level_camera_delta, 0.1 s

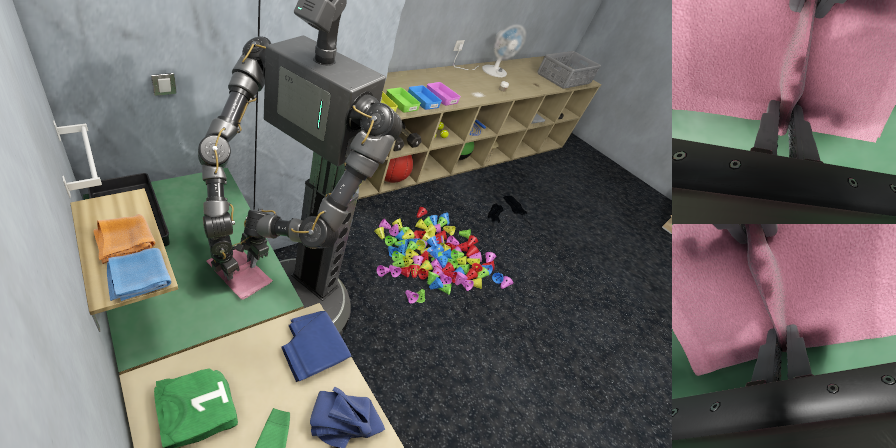R -210 1277 993, 10 99 9, 68 0 -73, 8. L -137 1278 1063, -11 99 -10, -68 0 73, 12. Base. Camera 2058, 10 69 72, 99 -15 0

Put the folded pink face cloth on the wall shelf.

R499489500500501500496 L500490500500500500495 B500500500
